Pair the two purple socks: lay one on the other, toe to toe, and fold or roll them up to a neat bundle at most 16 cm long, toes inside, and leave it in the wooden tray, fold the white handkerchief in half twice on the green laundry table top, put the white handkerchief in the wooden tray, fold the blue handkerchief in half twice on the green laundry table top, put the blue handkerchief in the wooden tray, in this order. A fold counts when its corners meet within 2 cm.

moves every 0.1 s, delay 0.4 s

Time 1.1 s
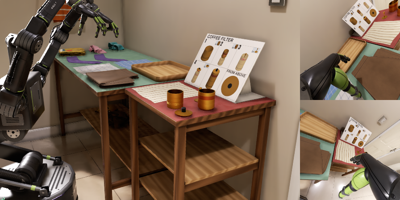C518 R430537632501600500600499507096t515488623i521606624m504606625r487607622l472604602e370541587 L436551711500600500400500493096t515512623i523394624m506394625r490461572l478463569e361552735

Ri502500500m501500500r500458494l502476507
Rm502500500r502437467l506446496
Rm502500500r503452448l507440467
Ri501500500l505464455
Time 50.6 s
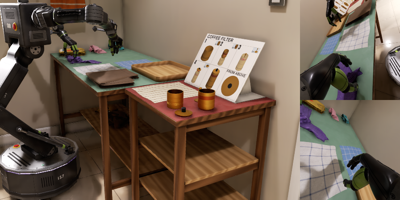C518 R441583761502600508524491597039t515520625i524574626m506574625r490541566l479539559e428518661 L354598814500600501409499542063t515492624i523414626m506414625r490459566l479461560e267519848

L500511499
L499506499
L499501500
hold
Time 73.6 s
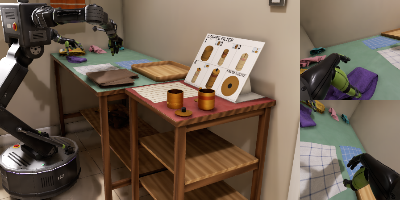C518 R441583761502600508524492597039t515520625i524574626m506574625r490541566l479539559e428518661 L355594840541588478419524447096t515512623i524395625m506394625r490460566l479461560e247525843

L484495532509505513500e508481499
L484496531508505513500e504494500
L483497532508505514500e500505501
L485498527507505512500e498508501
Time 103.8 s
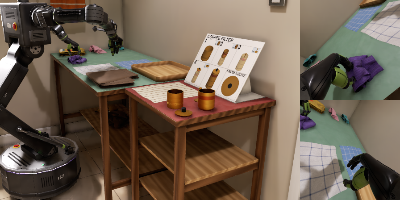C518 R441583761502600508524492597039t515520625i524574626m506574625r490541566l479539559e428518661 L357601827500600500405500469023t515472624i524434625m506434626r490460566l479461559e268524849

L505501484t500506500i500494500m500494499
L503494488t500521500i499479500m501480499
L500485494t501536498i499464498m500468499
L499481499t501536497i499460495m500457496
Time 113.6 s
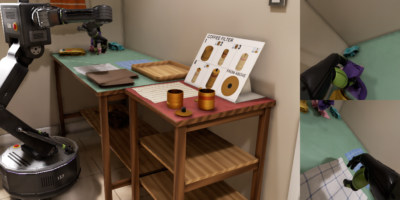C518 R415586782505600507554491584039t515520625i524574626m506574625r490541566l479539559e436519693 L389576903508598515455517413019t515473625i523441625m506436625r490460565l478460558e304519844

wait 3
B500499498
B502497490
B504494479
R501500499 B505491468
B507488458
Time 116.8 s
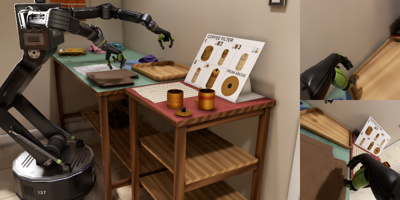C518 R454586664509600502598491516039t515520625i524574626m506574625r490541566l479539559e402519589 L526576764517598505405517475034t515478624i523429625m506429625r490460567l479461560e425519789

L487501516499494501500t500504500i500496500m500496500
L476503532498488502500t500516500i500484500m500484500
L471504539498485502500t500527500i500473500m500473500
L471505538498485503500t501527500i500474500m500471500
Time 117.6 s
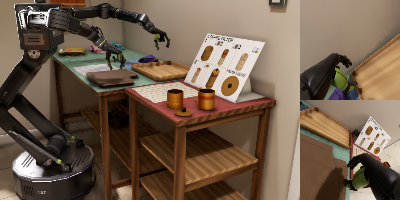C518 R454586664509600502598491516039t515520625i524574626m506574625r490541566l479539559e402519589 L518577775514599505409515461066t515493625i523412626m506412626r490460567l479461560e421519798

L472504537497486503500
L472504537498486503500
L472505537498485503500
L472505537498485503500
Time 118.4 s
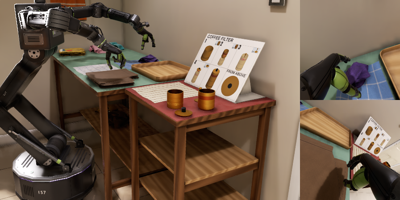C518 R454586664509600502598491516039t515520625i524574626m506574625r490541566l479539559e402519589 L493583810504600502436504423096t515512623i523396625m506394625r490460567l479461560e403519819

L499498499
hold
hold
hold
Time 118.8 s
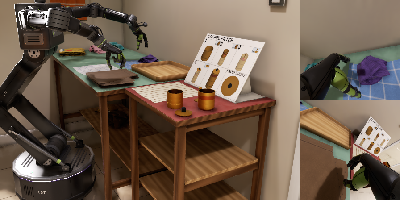C518 R454586664509600501598491516039t515520625i524574626m506574625r490541566l479539559e402519589 L484585822500600499448500414096t515512623i523396625m506394625r490460567l479461560e398518823

hold
L500498499
hold
hold
hold
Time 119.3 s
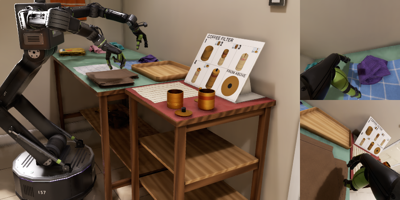C518 R454586664508600501598491516039t515520625i524574626m506574625r490541566l479539559e402519589 L484584822500600500448500414096t515512623i523396625m506394625r490460567l479461560e398518823

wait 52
L509508496500497500500
L519518492500494500500
L524523490500493500500
L523522491501493500500
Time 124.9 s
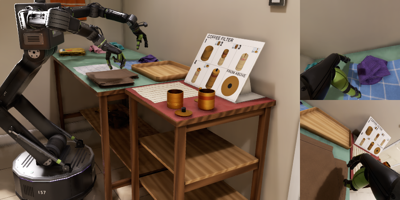C518 R454586664509600501598491516039t515520625i524574626m506574625r490541566l479539559e402519589 L484584822500600500448500414096t515512623i523396625m506394625r490460567l479461560e398518822

L517519493501495499500
L510516495500497499500
L504514498
L501514499
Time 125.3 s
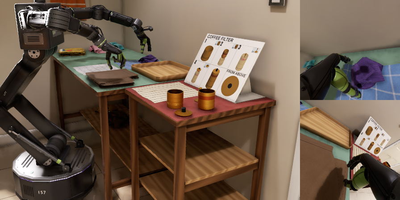C518 R454586664508600501598491516039t515520625i524574626m506574625r490541566l479539559e402519589 L493593819499600500456499410096t515512623i523396625m506394625r490460567l479461560e407522815

L500514500
L500514500
L499514500
L498513500
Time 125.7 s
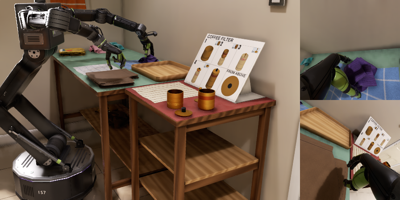C518 R454586664509600501598491516039t515520625i524574626m506574625r490541566l479539559e402519589 L497601817500600500459500409096t515512623i523396625m506394625r490460567l479461560e414528808

L499507499
hold
hold
Lt500490502i500505501m500506500
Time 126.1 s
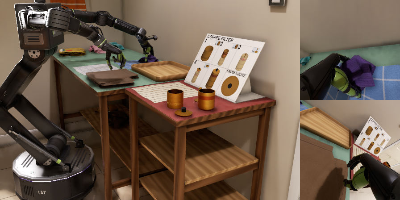C518 R454586664509600501598491516039t515520625i524574626m506574625r490541566l479539559e402519589 L497608817500600500459500409096t515512623i523396625m506394625r490460567l479461560e415532806

Lt500483502i500512501m500512500
Lt500484501m500512500
Lt500489500m500512500
Lt500496500i500507499m500511500
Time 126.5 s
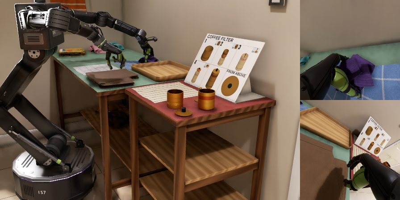C518 R454586664509600501598491516039t515520625i524574626m506574625r490541566l479539559e402519589 L497609817500600500459500409096t515512623i523396625m506394625r490460567l479461560e415532806

Lt500497500i500508499m500505500
Li500502500m500504500
Lt500496500i501500500
Lt501486499i500505500m500508499r500500498l500500498
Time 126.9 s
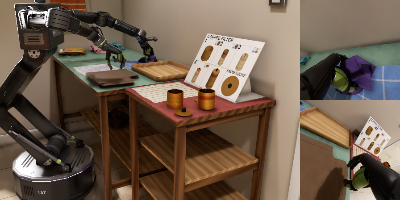C518 R454586664509600501598491516039t515520625i524574626m506574625r490541566l479539559e402519589 L497609817500600500459500409067t515493625i523410626m506411625r490460567l479461560e415532806

Lt501477497i499511499m500511498r500500497l500500497
Lt502475495i499514499m500514497r500500497l501500497
Lt501479495i499514499m500514498r500500497l501499497
Lt501485496i500513498m500512498r500500497
Lt501488497i500511498m499510499r500500497l500500498
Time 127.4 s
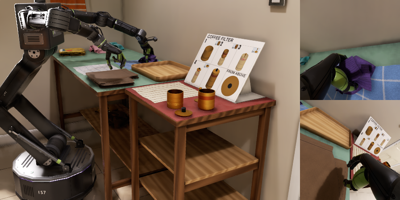C518 R454586664509600501598491516039t515520625i524574626m506574625r490541566l479539559e402519589 L497609817500600500459500409051t515484624i523417625m506419625r490460565l479461559e415532806

L499497500t501489497i500510498m499510498r500500497l500500498
L499489500t501488496i499509498m500510498r500500497l500500498e502492500
L499481499t502486495i499509498m500510497r500499497l500499498
L499477498t502485495i499509498l500499498
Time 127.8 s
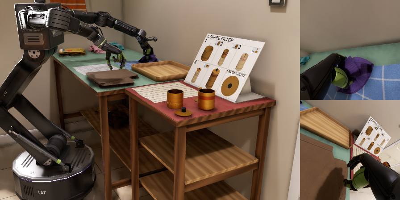C518 R454586664509600501598491516039t515520625i524574626m506574625r490541566l479539559e402519589 L497609817500600500459500409017t516464620i523431624m506432623r490460562l479460555e415532806

L499475498t502484495i499510498m499510497
L500474497501501500500t502483494r499499499l500499499
L502473494502503499500i499510497m500511497
L504472491502504499500t502482493i499511497m500511496r499499499
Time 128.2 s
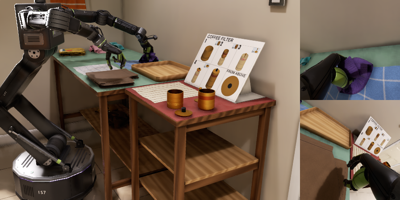C518 R454586664508600501598491516039t515520625i524574626m506574625r490541566l479539559e402519589 L497604817500600500459500409013t515464622i523435624m506436623r491460558l479460552e414528807

L504473490502505499500r500498499
L502483493i499511497m499511496
L500493498t502481493m499512496
hold
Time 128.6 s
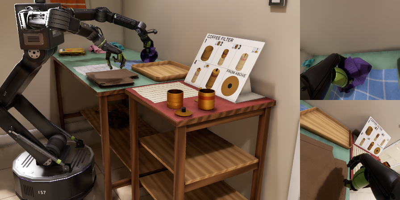C518 R454586664509600501598491516039t515520625i524574626m506574625r490541566l479539559e402519589 L498594816501600501457501410012t515464622i523436625m506437624r490459557l478459551e413524809

Lt502480493i498512496m499512495
hold
hold
Lm500513495
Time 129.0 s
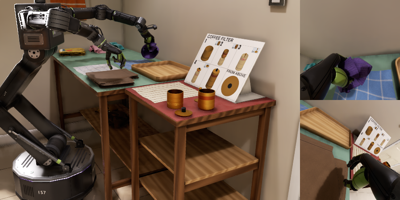C518 R454586664509600501598491516039t515520625i524574626m506574625r490541566l479539559e402519589 L499587813502600503453503412012t516464622i524436625m506438625r490457556l478459551e413521809

Lt502479492
hold
Li499512496
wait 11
L505493481501506500500
L511488463501512499500e509494489
L514486455501514499500e511491485
L514488456502514499500e512493483
L514491455502515499500
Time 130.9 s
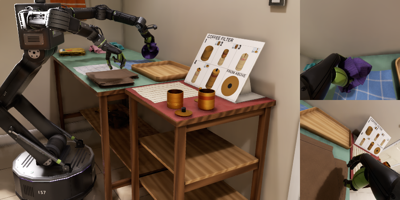C518 R454586664509600501598491516039t515520625i524574626m506574625r490541566l479539559e402519589 L499587813502600503453503412012t516464623i524437625m507438625r490457556l478459551e414521808

L513495456501515498500i498513496
L513498455501516498500
L512501456501517498500
L512503457501517498500e511502481
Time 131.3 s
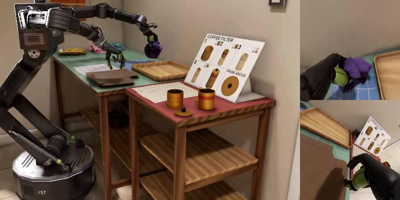C518 R454586664508600502598491516039t515520625i524574626m506574625r490541566l479539559e402519589 L505583796503600504437505422011t517464623i524437625m507438625r490457556l478459551e417518803

L512506461501515498500t499478491
L511513470501512498500
L509522480501510499500
L509525491500507499500
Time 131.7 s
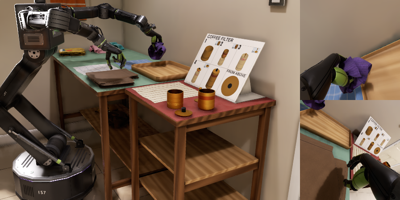C518 R454586664509600501598491516039t515520625i524574626m506574625r490541566l479539559e402519589 L511582777507600505421508440011t519464623i523437625m507439625r490457556l478459551e422519796

L510524498500504499500
L510521503
L511519505
L511517507t498479492
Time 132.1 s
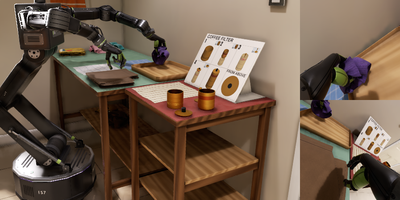C518 R454586664509600502598491516039t515520625i524574626m506574625r490541566l479539559e402519589 L517588763509599505411510456010t520464623i523437625m507439625r490457556l478459551e425523789

L510515506
L509513506
L508511505t498480492i499512496
L504507503t497491497i500504499m499503498r500501502l500500501
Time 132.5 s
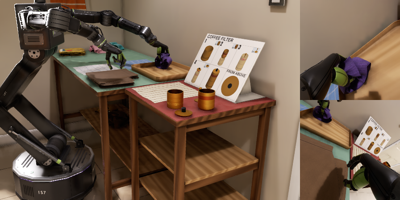C518 R454586664509600502598491516039t515520625i524574626m506574625r490541566l479539559e402519589 L522599764509599505409510459010t520464623i523437625m507439625r490457556l478459551e427530783

Lt495513501i501489500m499487500r500501504l500501503
L499498501t495527501i501479500m500479500r500503507l500501505
Lt496529501i500479500m500477500r500502507l500501504
hold
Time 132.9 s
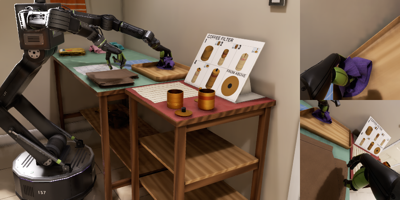C518 R454586664509600502598491516039t515520625i524574626m506574625r490541566l479539559e402519589 L527606766509599504409510459011t520464623i523437625m507439625r490457556l478459551e428537774

Lt500507500i500496500m500494500l500500502
Lm500499500r500500502
L498497500t500499500l500500502
L498490499t500495500i500501500m500502500l501501502
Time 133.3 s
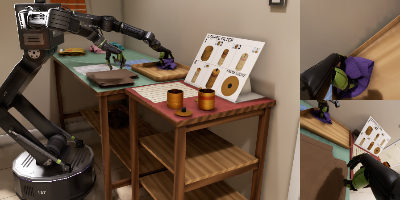C518 R454586664509600502598491516039t515520625i524574626m506574625r490541566l479539559e402519589 L527606766510599505409511459060t515490625i524415626m506416625r490460564l478460556e428537774

L497482500t501486499i499505500m500507499r500499498l501501499
L496478500t501477497i499510499m500511498r500500497l501500498e500484509
L495478500i499510499m500511498r500500497
L493478501t500494499i500507499m500507500r500500497l501499498
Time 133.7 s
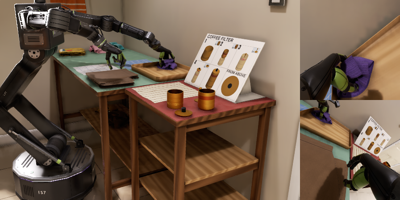C518 R454586664509600502598491516039t515520625i524574626m506574625r490541566l479539559e402519589 L527606766510599505409511459066t515494625i524413626m506413625r490460566l478460558e428537775

L491478503t499507501i501502500m500502501r500500497l501499498
L488477506t499509502r500500497l500500498
L485477507m500500501r500499499l500501500
L483477508r500499502l500501502
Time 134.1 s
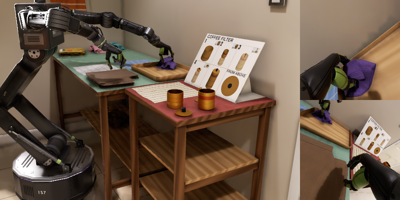C518 R454586664509600502598491516039t515520625i524574626m506574625r490541566l479539559e402519589 L526597766510599505409511459033t516472622i523423625m506425623r490460563l479460557e428529781

L484478508l500501503
L490486505t500511500i500490500m500489500r500500505l500501504
Lt500512500i500489500m500487500r500501503l500500502
Li500492500m500490500r500500502l500500502
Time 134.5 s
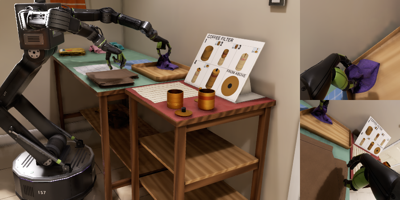C518 R454586664508600502598491516039t515520625i524574626m506574625r490541566l479539559e402519589 L521587768510599505409511459040t515480624i524424625m506426625r490460561l479460555e424523791

hold
hold
hold
L498499501
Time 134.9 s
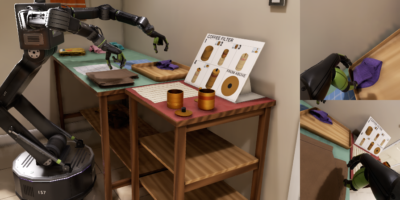C518 R454586664509600502598491516039t515520625i524574626m506574625r490541566l479539559e402519589 L517583770510599505409511459057t515489625i524416625m506417625r491460565l479461559e423521794

hold
hold
hold
L503504497500502499500t500512500i500488500m500489500
L506509494501504497500t500515500i500488501m500486500e504505492
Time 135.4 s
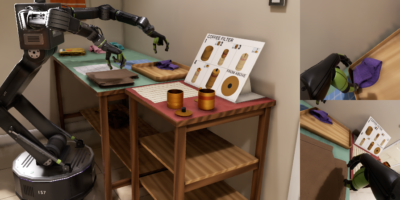C518 R454586664509600502598491516039t515520625i524574626m506574625r490541566l479539559e402519589 L517583770510599505409511459064t515493624i524414625m506413625r490459566l479461560e423521794

L507512492502505496500e504505491
L508511492502505495500i500495500
L507511493502504495500
L506512494501503496500m500499500
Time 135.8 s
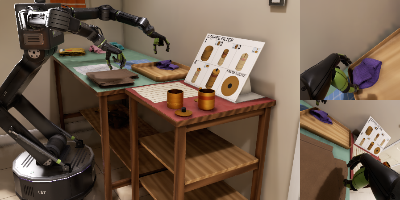C518 R454586664509600502598491516039t515520625i524574626m506574625r490541566l479539559e402519589 L519584770511599505409512461078t515500625i524406626m506407626r490459566l479461560e423521794

L504513495501502497500
L502512497501502497500
L500512498
L500512499500500498500
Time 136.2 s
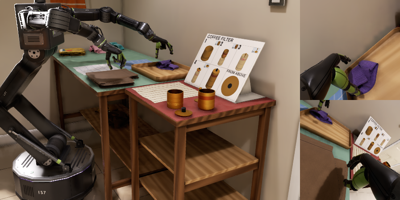C518 R454586664509600502598491516039t515520625i524574626m506574625r490541566l479539559e402519589 L522590766518598506407519468094t515508624i524399626m506399625r490459566l479461560e425524790

L500513499500500498500
L500512499501500498500
L500506500
hold
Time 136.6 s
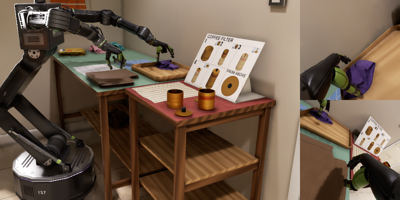C518 R454586664509600502598491516039t515520625i524574626m506574625r490541566l479539559e402519589 L524596765521597507407522470094t515508624i524398626m506399625r490459566l479461560e425528788

L499498500
Lt500495500i500505500m500506500
Lt500489500i500511500m500512500
Lt500489500i500510500m500512500
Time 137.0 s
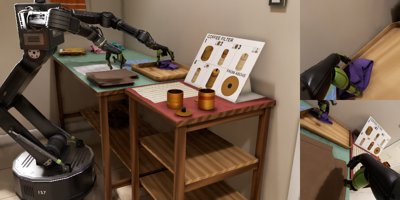C518 R454586664508600502598491516039t515520625i524574626m506574625r490541566l479539559e402519589 L524600765523597508408524470094t515508624i524398626m506399625r490459566l479461560e426532787

Lt500490500i500510500m500510500
Lt500496500i500503500m500505500
Lt500496500i500503500m500503500
Lt500500499i500499500m500501500
Lt500494500i499502500m500504500r500500499l500500499
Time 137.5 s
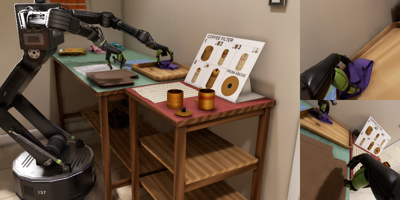C518 R454586664509600502598491516039t515520625i524574626m506574625r490541566l479539559e402519589 L524600765523597508408524470071t515496625i524410626m506411625r490459566l479461560e426532787

Lt501487500i499506500m500508499r500500497l501500497
Lt501482498i499510499m500510498
Lt501485498i500510499m500509498r499500497l501499497
Lt500487498i500510499m500510499r499500497l501500497
Lt500490498i500509499m500509499r500500497l500500498
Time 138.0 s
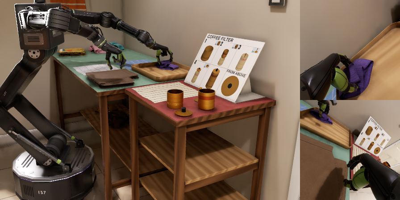C518 R454586664509600502598491516039t515520625i524574626m506574625r490541566l479539559e402519589 L524600765523597508408524470062t515491624i524413626m506416625r490459566l478461560e426532787

Lt500491498i500508499m500508499r500500497l500500498
Lt500493498i500507499m500507499r500499497l500500498
L501497495499500502500t500495499i500506499m500506500l500499498
L504495490498500504500t500495500i500505500m500505500r500499498l500499498
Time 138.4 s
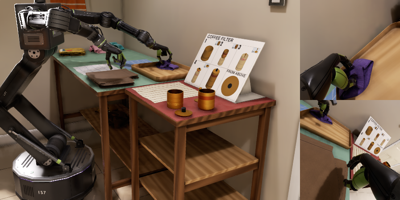C518 R454586664509600502598491516039t515520625i524574626m506574625r490541566l479539559e402519589 L524600765523597508408524470026t516470622i523427625m506430623r490460561l479461555e426532787

L505495486498500505500t500496500i500504500m500504500r500499498
L504496486499500505500t500495499i500504499m500504499l500499499
L504498486499500504500t500495499i500505499m500505499r500499499l500499499
L505499486499500504500l500499499
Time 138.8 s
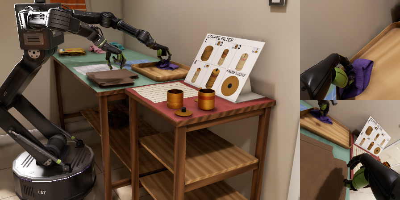C518 R454586664509600502598491516039t515520625i524574626m506574625r490541566l479539559e402519589 L525600763521598507407522470009t516462621i523436624m506439623r490459558l479460553e427532784

L505500486498500504500t501495499i499504500m499504500r499499499
L504500487499500503500t501494498m499505499
L501500492t501493498i499504499
L499499497500500500500i500505499m500506498
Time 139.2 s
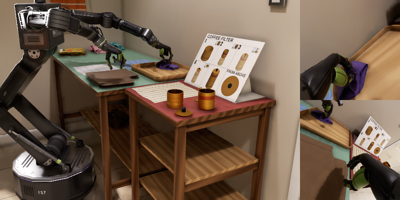C518 R454586664509600502598491516039t515520625i524574626m506574625r490541566l479539559e402519589 L527599757514599505406515469002t516459621i523441623m507443623r490458556l478459551e429533775

Lt501492497
hold
Lt501491497i499505499m500506498
hold
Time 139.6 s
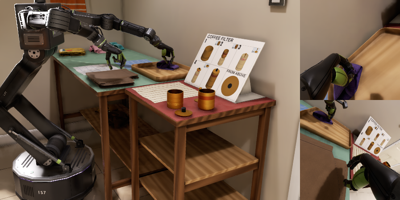C518 R454586664508600502598491516039t515520625i524574626m506574625r490541566l479539559e402519589 L529600752510599504405511469001t516459622i523442624m506444624r489457556l478458551e430535768

Lt501490497
L501499497501500498500i499505498m499507497
L504500492501500495500t501489496i499506498
L505501489502500494500
L504500490502500494500
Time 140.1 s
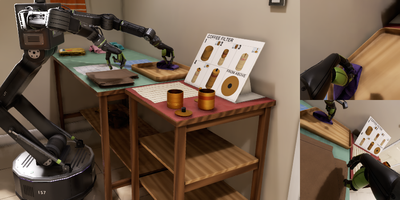C518 R454586664509600502598491516039t515520625i524574626m506574625r490541566l479539559e402519589 L529600752510599503405511469000t516459622i523443625m507445624r489457556l478458551e430535768

L504500490502500494500
L504500491502500494500m500507497
L502500494
hold
